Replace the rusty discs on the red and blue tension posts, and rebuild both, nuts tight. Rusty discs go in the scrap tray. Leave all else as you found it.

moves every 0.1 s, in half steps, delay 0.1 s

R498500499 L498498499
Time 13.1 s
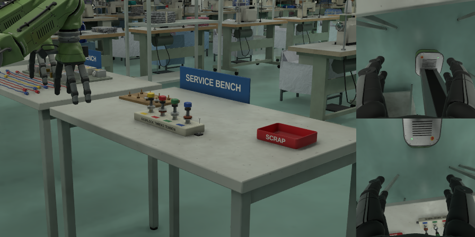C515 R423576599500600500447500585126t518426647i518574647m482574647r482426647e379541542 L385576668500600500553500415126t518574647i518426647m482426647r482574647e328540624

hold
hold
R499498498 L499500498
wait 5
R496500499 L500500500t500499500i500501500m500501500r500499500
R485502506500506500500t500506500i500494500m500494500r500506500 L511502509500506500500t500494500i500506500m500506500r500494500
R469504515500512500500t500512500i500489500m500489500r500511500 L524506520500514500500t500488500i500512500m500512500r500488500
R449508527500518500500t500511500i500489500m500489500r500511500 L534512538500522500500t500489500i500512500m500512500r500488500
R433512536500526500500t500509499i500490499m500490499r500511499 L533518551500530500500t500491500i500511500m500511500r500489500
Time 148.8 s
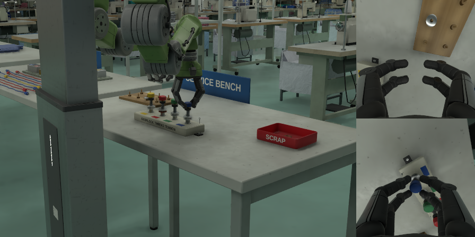C515 R507599669500600500405500468016t519484647i518516646m482516646r482484647e488549595 L481598757500600500558500582028t518522630i518478631m482479630r482522630e445549690

R497498497500386500500
R499498498502386499500e500502500 Le500496500
R499500498500386500500
R499498498500384500500e500504500 Le500496500
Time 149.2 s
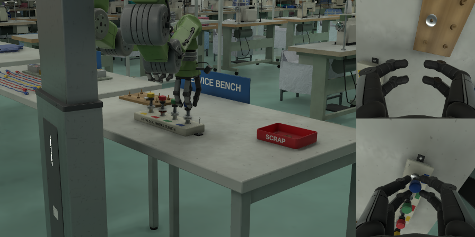C515 R507599668500600500459500409016t519484647i518516646m482516646r482484647e487549595 L481598757500600500558500582028t518522630i518478631m482479630r482522630e445549690

R498498499500386500500
R497500497500386500500
R499498496500386500500
R499500498500386500500
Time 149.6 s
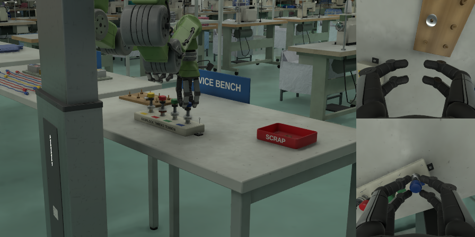C515 R507599668500600499548499412016t519484647i518516646m482516646r482484647e487547595 L481598757500600500558500582028t518522630i518478631m482479630r482522630e445549690

R499498498500386500500
R499498498502390501500t500503500i500498500m500498500r500503500
R499498498502416501500t500505500i500496500m500496500r500505500
R499500496500446500500t500505500i500496500r500505500
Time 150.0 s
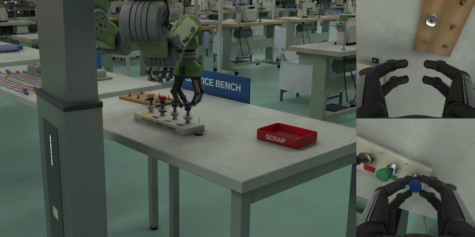C515 R507599669500600500596500473014t519486647i518515646m482515646r482485647e487544594 L481598757500600500558500582028t518522630i518478631m482479630r482522630e445549690

R499500498499472498500t500505500i500496500m500496500r500505500
Rt500505500i500496500m500496500r500505500
R499498498t500505500i500496500m500496500r500505500
Rt500505500i500495500m500496500r500506500
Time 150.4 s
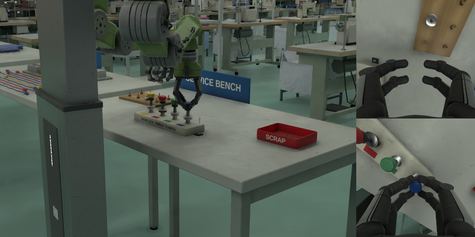C515 R507599669500600500600500491003t519492647i518511646m482510646r482491647e487544594 L481597757500600500558500582028t518522630i518478631m482479630r482522630e445549690

R499498496500504500500i500495500m500496500
R499500496500516500500i500495500m500495500
R499500498500536500500t500513494i500483492m500484492r500518491
R499500498500568500500t500524486i500469480m500469481r500533479
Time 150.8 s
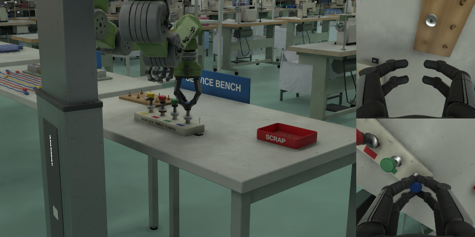C515 R507599669500600500599500483000t519494647i518508647m482507647r482494648e487545595 L481598757500600500558500582028t518522630i518478631m482479630r482522630e445549690

R499500496500598500500
R499498496502612499500t499524485i500468478m500468479r500533477
R499498498502614499500t499527482i500464474m500466475r500535473
R499498498500614500500t499529480i500461470m500463471r500538469
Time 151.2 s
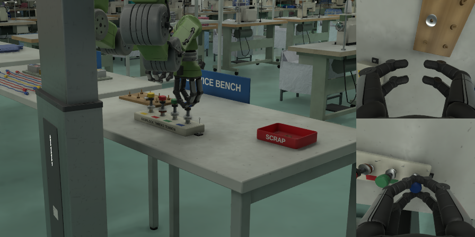C515 R507600669500600500572500431000t519496646i518506646m482504645r482497646e487548595 L481598757500600500558500582028t518522630i518478631m482479630r482522630e445549690

R499498496500616500500t499530479i500460469m500462470r500539468
R499498496500616500500r500540467
R499496498500614500500
R499496498500614500500
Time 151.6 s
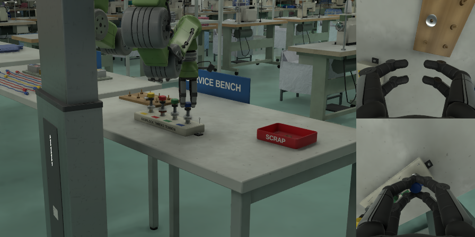C515 R507600669500600500488500401000t519497646i518506646m482504645r482497646e488554596 L481598757500600500558500582028t518522630i518478631m482479630r482522630e445549690

R499496496500614500500
R499498496500614500500
R499498496500614500500
R499496496500614500500e501512504
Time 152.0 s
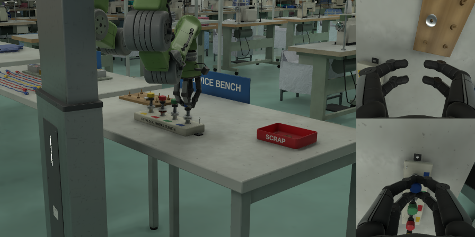C515 R507600669500600500425500434000t519497646i518506646m482504645r482497646e488557597 L481598757500600500558500582028t518522630i518478631m482479630r482522630e445549690

R499496496500614500500e501504502
R499496496500614500500e500498500
R499498496500614500500e500496500
R499498496500614500500
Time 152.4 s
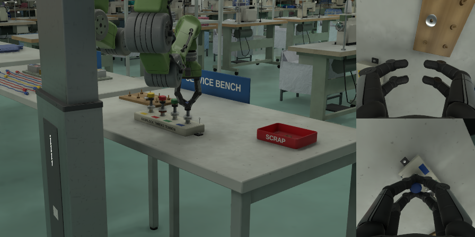C515 R507600669500600500402500520000t519496646i518506646m482504645r482497646e488559597 L481598757500600500558500582028t518522630i518478631m482479630r482522630e445549690

R499496496500616500500e501502502
R499498496500616500500e500498500
R499498496502614499500e500496500
R499498496502614499500m500460470e500500500
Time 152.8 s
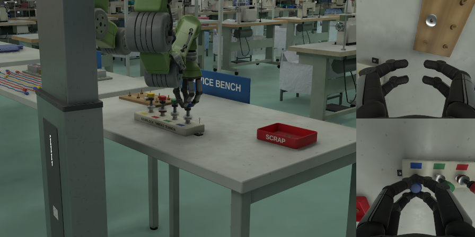C515 R507600669500600500440500580000t519496646i518505646m482506645r482497646e488559597 L481598757500600500558500582028t518522630i518478631m482479630r482522630e445548690

R499498496500616500500e501502502
R499496496501616502500t499527482i500465474m500463474r500537471e501500504
R499496498500616500500t499528481i500464472m500462472r500537470e501498502
R499498498500614500500t499530479i500462470m500460469r500537468e500500500
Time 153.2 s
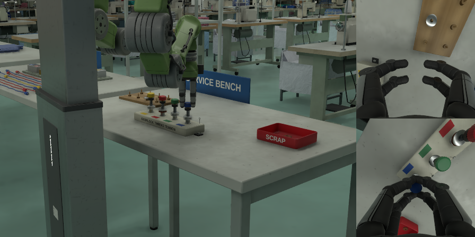C515 R507599668500600500528500596000t519496646i518503645m482506646r482500645e488559597 L481597757500600500558500582028t518522630i518478631m482479630r482522630e445548690

R499498498502610499500t500529480i500463472m500461470r500536470
R499498496502586499500i500465473m500461471r500535471
R499498498500556500500t499528481i500467476m500462473r500533474
R499498496500528500500t499531478i500466472m500458468r500536470
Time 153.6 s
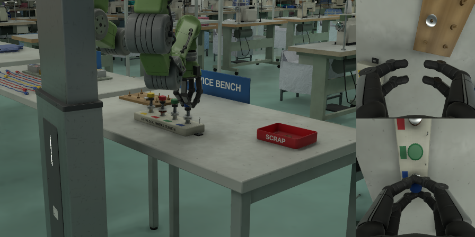C515 R507599669500600500582500557000t520495647i518501643m482507646r482501644e488562598 L481598757500600500558500582028t518522630i518478631m482479630r482522630e445549690

Ri500466473
hold
R499500496500502500500m500457467
hold
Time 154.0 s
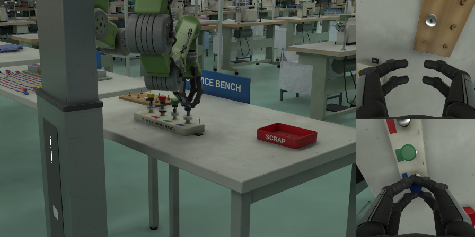C515 R507599669500600500586500551000t519494647i518501643m482509647r482501644e488562598 L481598757500600500558500582028t518522630i518478631m482479630r482522630e445549690

hold
R499498496i500466474r500535471
R499496496t499524485i500476484m500467478r500525482
Rt499504495i500499498m500490493r500501497
R499492496t499490499i500516503m500507499r500483502
R499476496t499487501i500520504m500509500r500480503
R496462499500500500500t500489501i500520504r500481503
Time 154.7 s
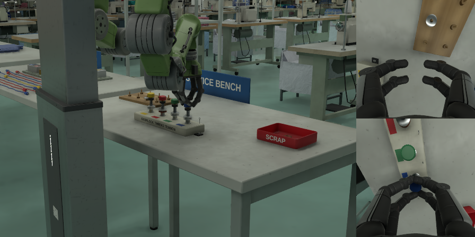C515 R507598669500600500586500551000t518489646i518504643m482512646r482495644e488561598 L481598757500600500558500582028t518522630i518478631m482479630r482522630e445549690

R484452515500496500500i500514502r500488502
R469454536500490500500i500504501m500502500r500496501
R450468558500482500500
R437484572500478500500i500498500r500501500
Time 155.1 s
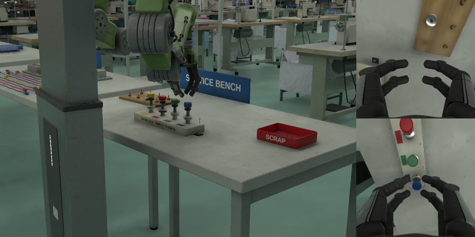C515 R501589675500600500583500556024t519481647i518521647m482518647r482480647e489554605 L481597757500600500558500582028t518522630i518478631m482479630r482522630e445549690

R433494577500478500500
R436498574501478502500
R445502561502480501500e487496556
R455508546502486501500
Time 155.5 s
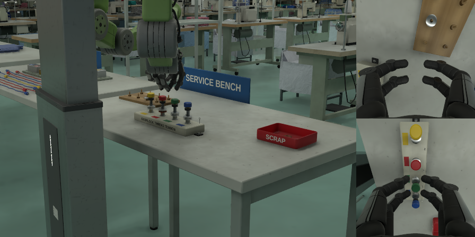C515 R488588691500600499573501568023t519481647i518520647m482519647r482481647e486552619 L481598757500600500558500582028t518522630i518478631m482479630r482522630e445549690

R472516527502492499500
R487518512502496501500
R497512503502498501500
hold
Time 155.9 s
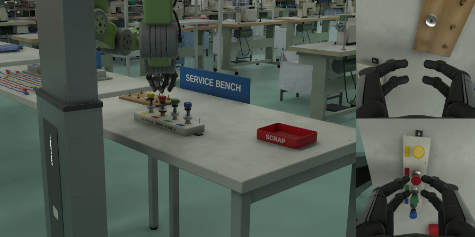C515 R484592695500600499570501571023t519481647i518520647m482519647r482481647e485554623 L481597757500600500558500582028t518522630i518478631m482479630r482522630e445549690

hold
hold
R499518498
R499534498t500503500i500497500m500497500r500503500
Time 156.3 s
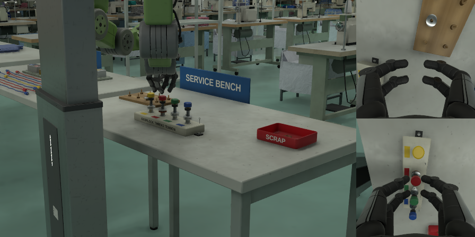C515 R484593696500600500570500571023t519481647i518520647m482519647r482481647e485555623 L481597757500600500558500582028t518522630i518478631m482479630r482522630e445549690

R499538496t500505500i500495500m500495500r500506500e499516490 Le499490498
R499530496t500505500i500495500m500495500
R499518496t500505500i500495500m500494500r500506500
Rt500505500i500495500m500494500r500506500
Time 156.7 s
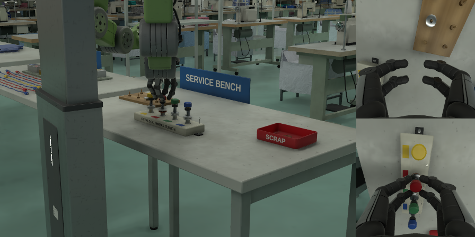C515 R484600695500600500570501571012t519486647i518514647m482513647r482486647e485558621 L481598757500600500558500582028t518522630i518478631m482479630r482522630e445547690

Rt500505500i500495500m500494500r500506500
Rt500505500i500495500m500494500r500506500
R499498498500498500500t500505500i500495500m500494500r500506500
R499498498500484500500t500505500i500495500
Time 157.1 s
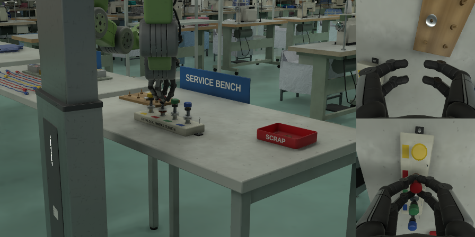C515 R484600695500600500570500571002t519492647i518510647m482509648r482492647e485558621 L481598757500600500558500582028t518522630i518478631m482479630r482522630e445547690

R499498498502464499500t500505498i500492497m500490496r500509496
R499498498502430499500t500517491i500474486m500472484r500527485
R499498496500402500500t499527482i500462473m500461471r500540471
R499498498500388500500t499523486i500466477m500465476r500535476
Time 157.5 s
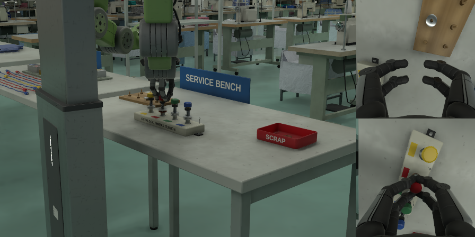C515 R485600695500600500531500595000t519496646i518506646m482505647r482495647e485557621 L481598757500600500558500582028t518522630i518478631m482479630r482522630e445547690

R499496498500384500500t499525484i500463474m500462472r500538472
R499496498500384500500t500526483i500462471m500461470r500540469
R499496498500384500500t500527481i500460468m500460467r500541466
R499496498500384500500r500541467
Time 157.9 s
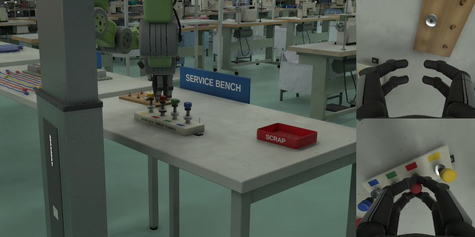C515 R485600696500600500459500591000t519499644i518505646m482503646r482496646e485554620 L481597757500600500558500582028t518522630i518478631m482479630r482522630e445547690

R499496496500384500500t499526482
R499496496502384499500m500460468
R499498496502386499500e499478496
R499496496500384500500 Le500504500
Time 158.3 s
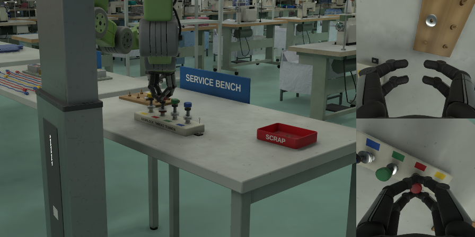C515 R485600696500600500402500521000t519500644i518506646m482502645r482496646e485550619 L481598757500600500558500582028t518522630i518478631m482479630r482522630e445547690

R497498497500384500500
R499498496500384500500r500542466
R499496496500384500500
R499498496500384500500i500458467
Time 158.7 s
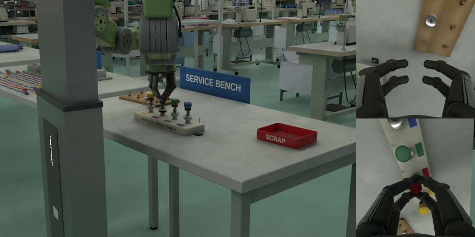C515 R485600696500600500413500451000t520499644i518507647m482502645r482495647e485547619 L481598757500600500558500582028t518522630i518478631m482479630r482522630e445548690

R499498496500384500500
R499498496500384500500t499523484
R499498496502384499500
R499498496502384499500
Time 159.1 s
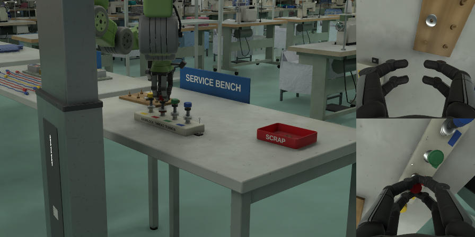C515 R484600696500600500489500401000t520501643i518507647m482502645r482494647e485543618 L481598757500600500558500582028t518522630i518478631m482479630r482522630e445548690

R499498498500384500500i500457466r500544465
R499498498500384500500
R499498498500384500500i500456465e500498500
R499498498500384500500
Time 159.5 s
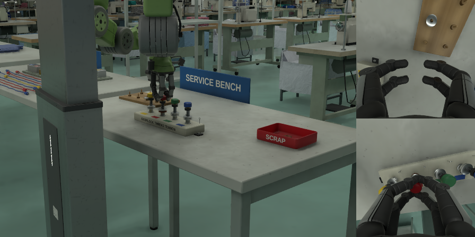C515 R484600695500600500566500425000t520501643i518508648m482501645r482494648e485540618 L481597757500600500558500582028t518522630i518478631m482479630r482522630e445548690

R499498498500384500500r500544464e500504500
R499498498500384500500
R499498498500390500500t498522485i500456466m500463470r500544465
R499498498500414500500t499514490i500466476m500473480r500535475
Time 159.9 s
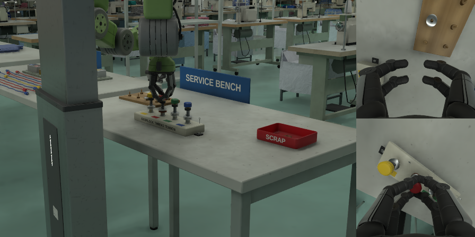C515 R485600695500600500599500488000t520501643i518508648m482501645r482493648e485540618 L481598757500600500558500581028t518522630i518478631m482479630r482522630e445549690

R499498498500448500500t499497499i500488491m500495495r500512491
R499498498500490500500t499484503i500505498m500513501r500494498
R498496499500526500500t499483505i500509500m500515503r500491500
R497494497502566499500t499485504i500511502m500514503r500489501
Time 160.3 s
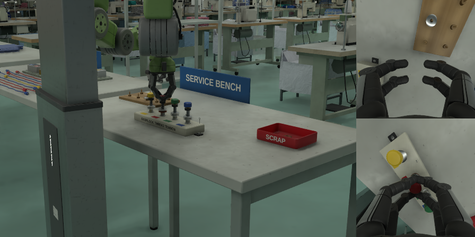C515 R485600696500600500599500515000t519493644i518507645m482505644r482493645e485539618 L481598757500600500558500582028t518522630i518478631m482479630r482522630e445548690

R499498496502598499500m500510502r500491501
R501502496500612500500t500499500m500504500r500497500
R499500498501614502500t500501500i500501500m500501500
R499498498500614500500m500499500
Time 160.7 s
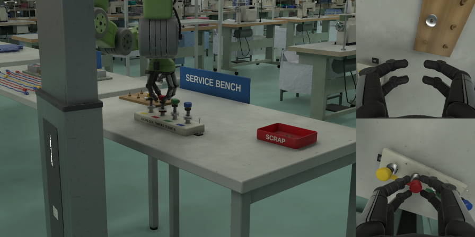C515 R485599695500600500586500449017t519483646i518516647m482517646r482483646e485542618 L481597757500600500558500582028t518522630i518478631m482479630r482522630e445548690

R499500498500614500500
R499500496500614500500
R499498496500616500500
R499498498500616500500
